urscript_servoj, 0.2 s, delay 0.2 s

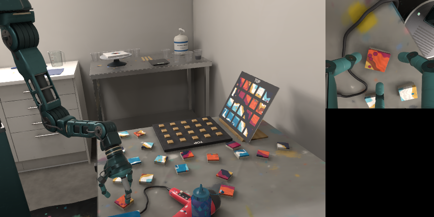R joints 68 12 86 -18 -62 -151, 212 -411 52, 0 0 -100, 6 100 0, 80, tips 0 -48 152, 42 24 152, -42 24 153. Torso joints 715. Base. Camera -136 -1174 705, 55 75 -37, 79 -61 -6
servoj([1.1879, 0.2029, 1.5035, -0.3203, -1.0798, -2.6392])
rq_move(117)
set_thumb([0.000, -0.048, 0.152])
set_index([0.042, 0.024, 0.152])
set_middle([-0.042, 0.024, 0.153])
set_torso([0.715])
set_base([0.000, 0.000, 0.0000])

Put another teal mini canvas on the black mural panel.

servoj([1.1869, 0.2075, 1.3751, -0.3461, -0.9622, -2.5901])
rq_move(134)
set_thumb([0.000, -0.045, 0.152])
set_index([0.039, 0.023, 0.152])
set_middle([-0.039, 0.022, 0.153])
